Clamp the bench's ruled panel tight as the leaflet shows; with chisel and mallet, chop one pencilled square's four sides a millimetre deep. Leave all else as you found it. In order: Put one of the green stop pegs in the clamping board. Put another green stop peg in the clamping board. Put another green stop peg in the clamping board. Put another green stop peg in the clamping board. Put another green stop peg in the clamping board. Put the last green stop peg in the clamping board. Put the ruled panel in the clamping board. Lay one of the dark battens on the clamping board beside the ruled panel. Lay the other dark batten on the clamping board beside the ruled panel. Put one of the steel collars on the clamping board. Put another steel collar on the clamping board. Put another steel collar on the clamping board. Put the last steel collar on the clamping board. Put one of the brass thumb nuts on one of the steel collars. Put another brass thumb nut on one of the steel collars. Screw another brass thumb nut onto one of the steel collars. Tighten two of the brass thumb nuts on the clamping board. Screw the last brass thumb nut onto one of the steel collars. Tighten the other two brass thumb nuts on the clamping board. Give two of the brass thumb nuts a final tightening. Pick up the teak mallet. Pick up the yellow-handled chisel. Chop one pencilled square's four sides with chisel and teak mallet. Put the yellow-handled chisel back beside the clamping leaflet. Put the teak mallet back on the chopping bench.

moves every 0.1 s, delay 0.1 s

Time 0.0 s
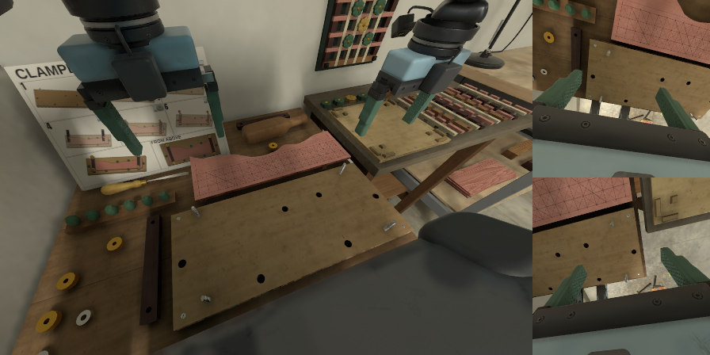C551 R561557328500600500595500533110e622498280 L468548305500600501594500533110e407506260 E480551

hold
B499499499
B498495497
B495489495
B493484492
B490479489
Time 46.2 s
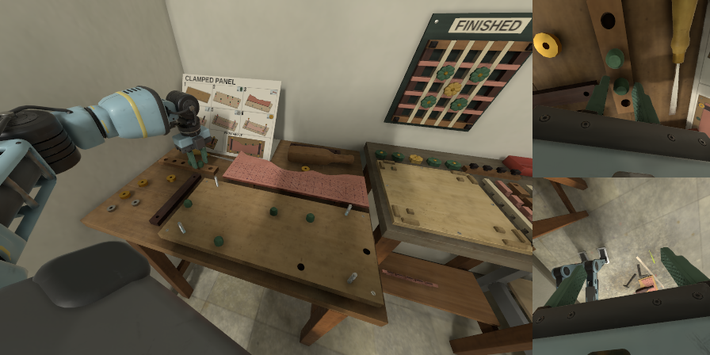C541 R617574235500600500588500452110e627539161 L440603385500600500565500576028e398544321 E529541

hold
hold
hold
L500485500
L502470498
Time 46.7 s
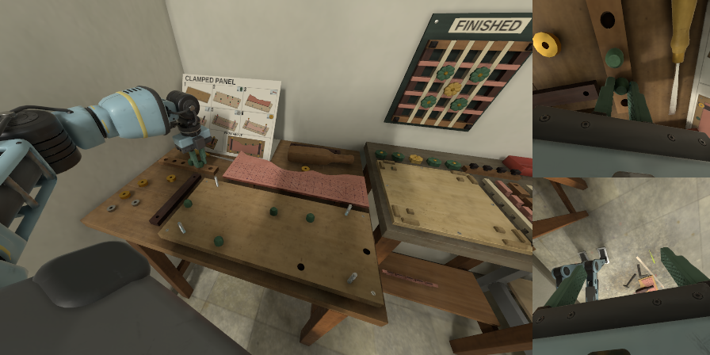C542 R617574235500600500588500452110e627539161 L440601385500600500565500576021e398543320 E529541

L511466487
L521471475
L529479466
L534485462e497492497
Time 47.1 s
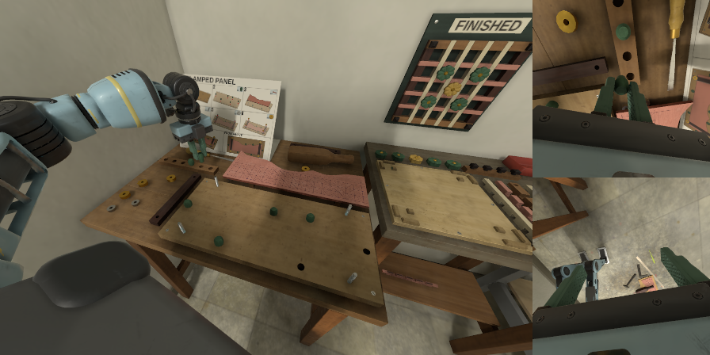C541 R617574235500600500588500452110e627539161 L446589378500600501565499576021e397540319 E529541

L535490460e500493499
L535492459e503494501
L535496459e506497503
L536498459e508496504
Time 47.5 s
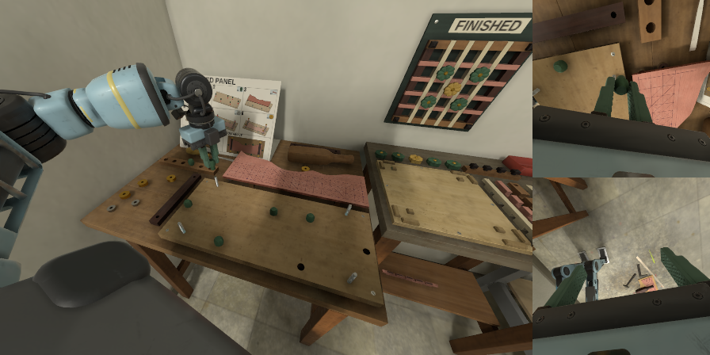C541 R617574235500600500588500452110e627539161 L461585361500600501565500576021e396537319 E529541

L536500459e512496506
L535500459e515494507
L535500459
L536500459
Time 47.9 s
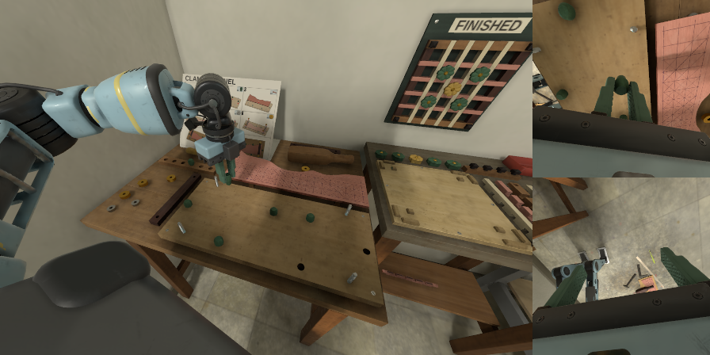C541 R617574235500600500588500452110e627539161 L478585341500600501565500576021e404535322 E529541

L536500459
L535501459
L535504460e533492509
L535506460e538492508
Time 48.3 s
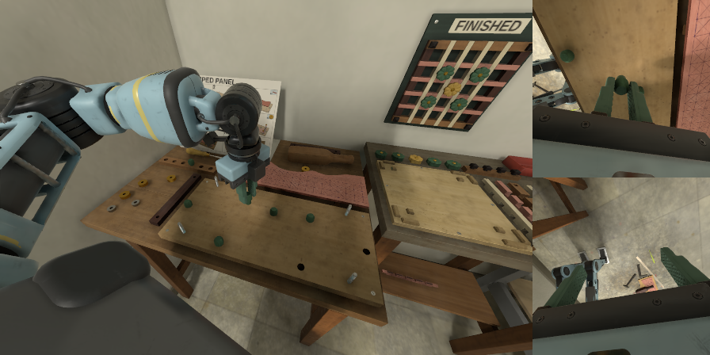C541 R617574235500600500588500452110e627539161 L494586323500600501565500576021e417532327 E529541

L535509460e541495507
L534512460
L533515461
L532517463
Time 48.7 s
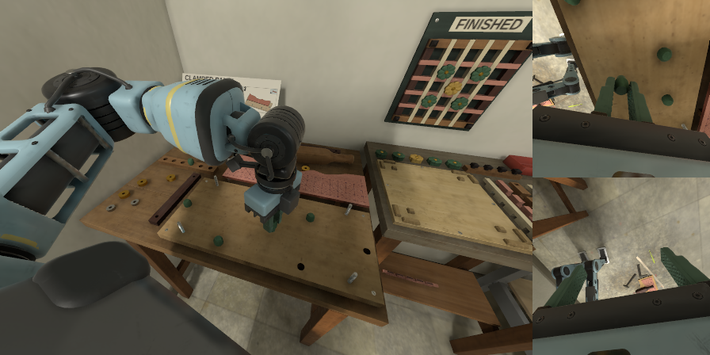C541 R617574235500600500588500452110e627539161 L508590305500600501565500576021e435531329 E529541

L527516468
L521513476
R500500500 L511508487
hold
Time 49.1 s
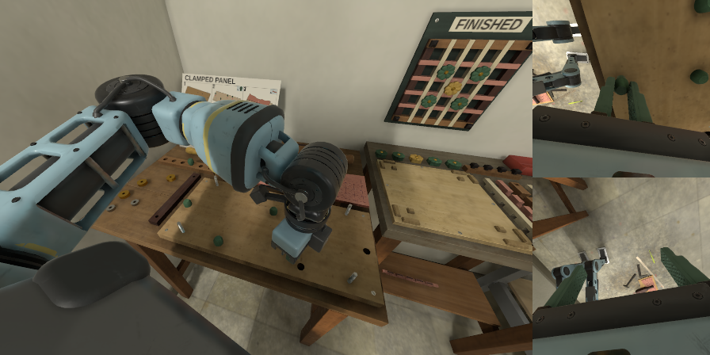C541 R617574235500600500588500452110e627539161 L517596295500600500566500575021e447533329 E529541

hold
hold
L506503497e507499499
L511505494e513498498
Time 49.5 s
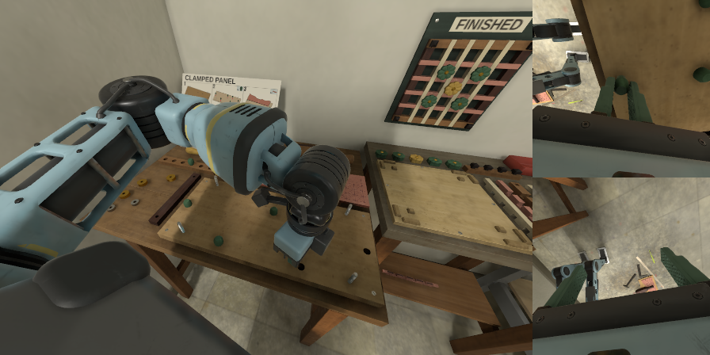C541 R617574235500600500588500452110e627539161 L518596295500600500565500576021e449533329 E529541

L508506495
L502506498
L500508499
L500510500
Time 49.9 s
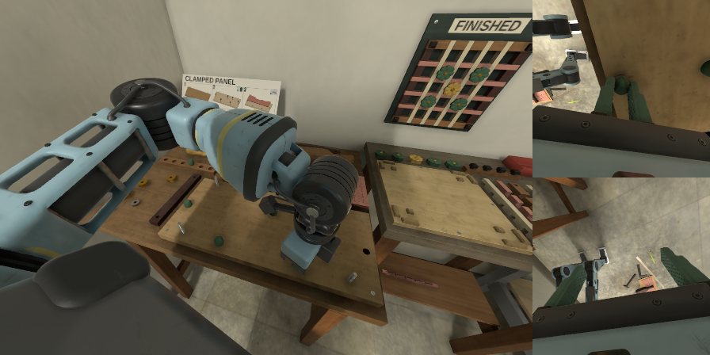C541 R617574235500600500588500452110e627539161 L521600293500600500565500576021e453535328 E529541

L500511500
L500510500
L500506500
hold
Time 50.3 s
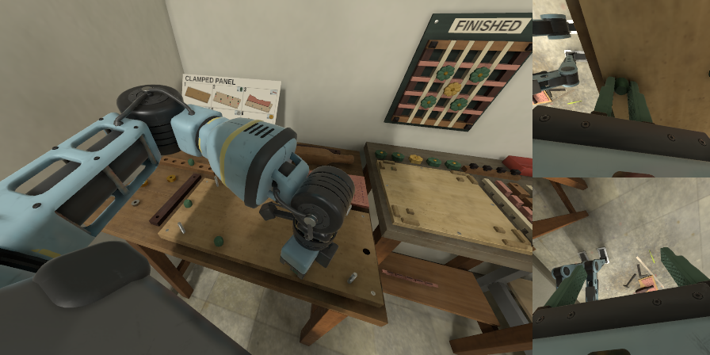C541 R617574235500600500588500452110e627539161 L521603293500600500566500576021e453537329 E529541

hold
L500502500500500500511
hold
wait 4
L500500500
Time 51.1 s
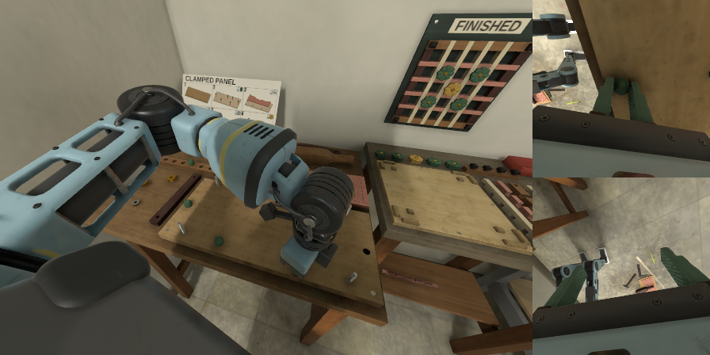C541 R617574235500600500588500452110e627539161 L521604293500600500565500576030e453537329 E529541

hold
L500492501
L499478502
L492470509
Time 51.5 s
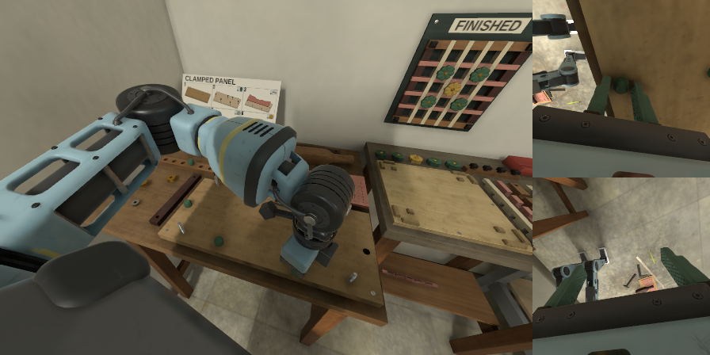C541 R617574235500600500588500452110e627539161 L520601293500600500566500576032e453536329 E529541

L480471521
L470478532499500500503
L465487537e451495500
L464495538
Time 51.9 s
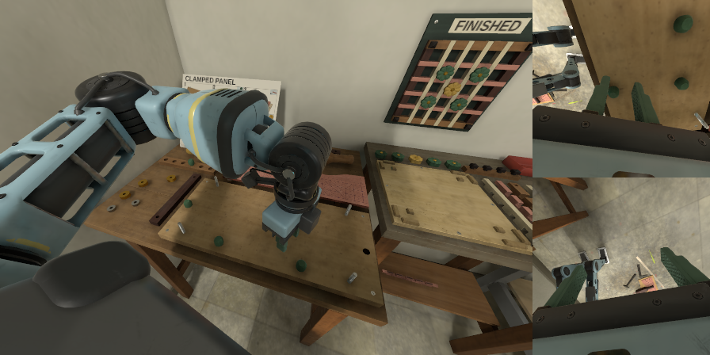C541 R617574235500600500588500452110e627539161 L511590303501600500565500576035e441532329 E529541

L464498538
L464500538
L463501539
L464501539
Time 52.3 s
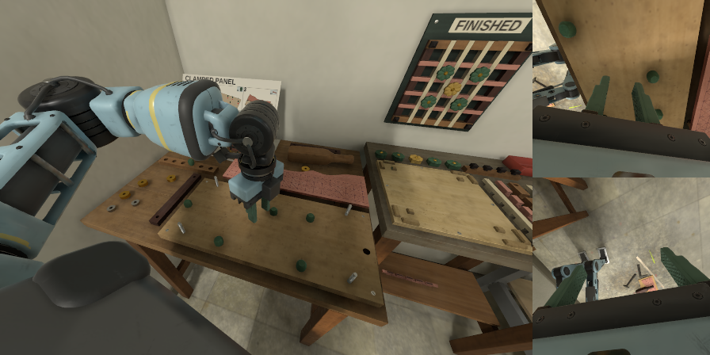C541 R617574235500600500588500452110e627539161 L495589320501600499566500576035e420533328 E529541

L464500539e466504489
L464500538e468502488
L464500538
L464501539
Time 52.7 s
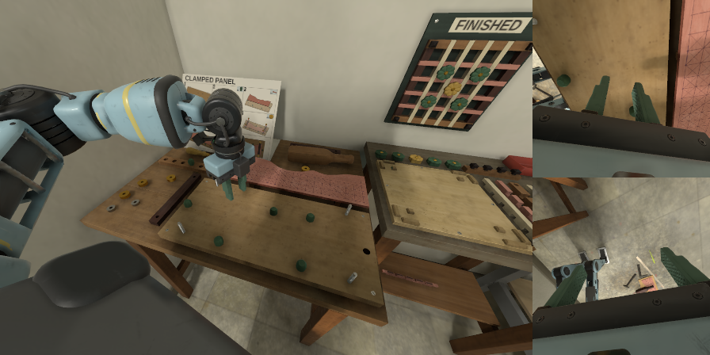C541 R617574235500600501588500452110e627539161 L478590339501600500566500576035e402537322 E529541

L463501539
L464500539
L464500539
L464500539
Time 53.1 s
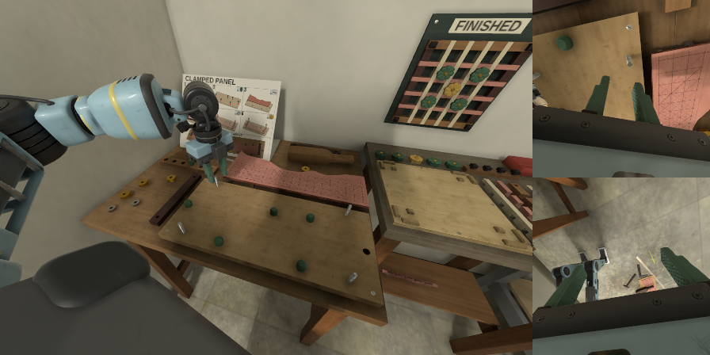C541 R617574235500600500588500452110e627539161 L464590354500600499566500576035e396539319 E529541

L464500539e493500495
L464501538e496499497
L464501538e499499499
L464505538
